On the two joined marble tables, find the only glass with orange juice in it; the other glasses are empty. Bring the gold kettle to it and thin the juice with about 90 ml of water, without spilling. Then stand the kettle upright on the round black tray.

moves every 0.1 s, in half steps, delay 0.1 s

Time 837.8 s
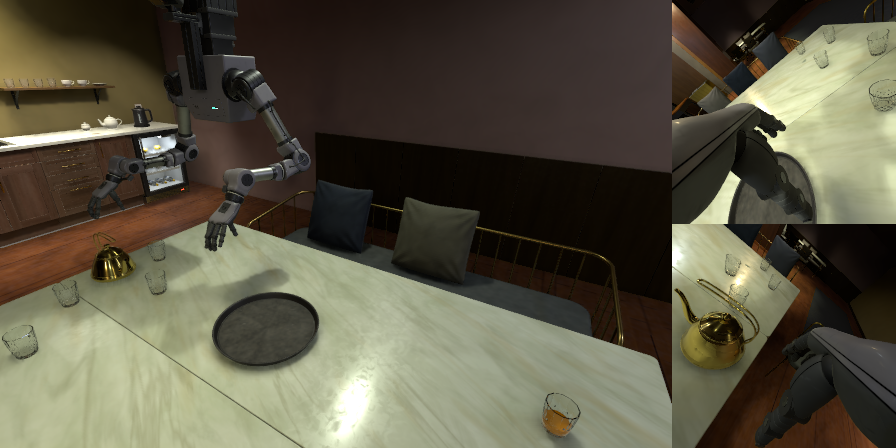C524 R249647603500600500447500415096t515488623i526605624m505606625r484606622l460602603e311595688 L405635513500600500553500585096t515512623i526395624m505394625r484394622l460398603e463588602

hold
Rt507504501i500503499m500501500
Rt537527501i501509496m500509499r500504499
Rt557557487i503525486m500522495r499514495l499505497
Rt548581466i504532477m500538483r497528485l498510493
Rt508585454i503529476m500534480r497530480l496516486
Rt485558465i502514486m500521484l496516484
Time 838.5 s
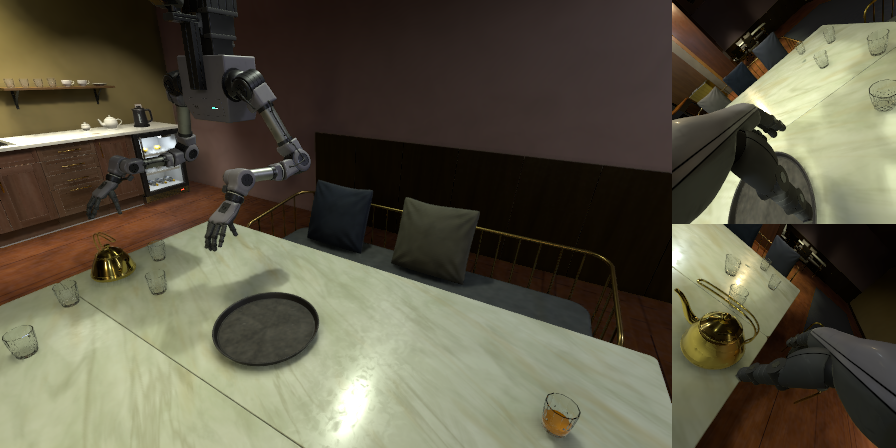C524 R249647603500600500447500415080t566528618i528622616m505624622r483616618l460605601e311595688 L405635513500600500553500585096t515512623i526395624m505394625r484394622l460398603e463588602

Ri501504495m500508492r499509492l498507493
Rt492507496i500496504m500502498l499503497
Rt496502500i498480513m500489508r500496503l500500499
Rt501499502i496457513m500464517r502477513l502491505
Rt503496503i495449502m500444510r504453512l506471510
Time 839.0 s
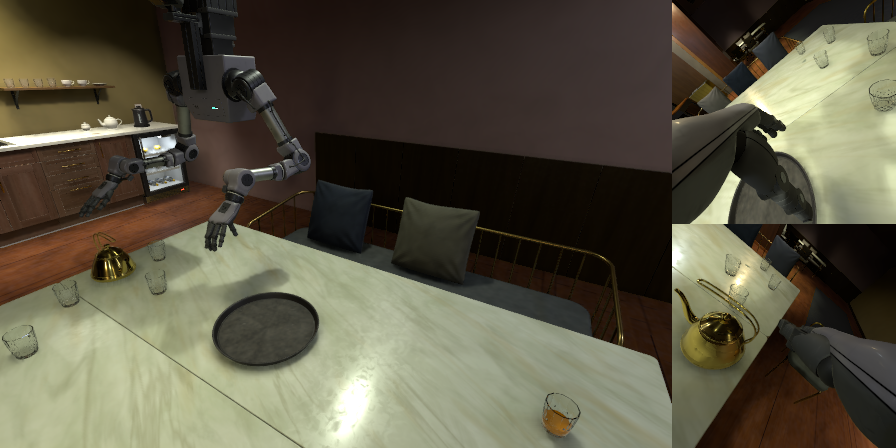C524 R249647603500600500447500415030t561600576i530639602m505652604r480643600l457619590e311595688 L405635513500600500553500585096t515512623i526395624m505394625r484394622l460398603e463588602

Ri497463493m500451497r505450503l509459503
Rt502497502m500471492r503465494l507467496
Ri500495496l504482494
Rm500496499r501493496
Rl501496498
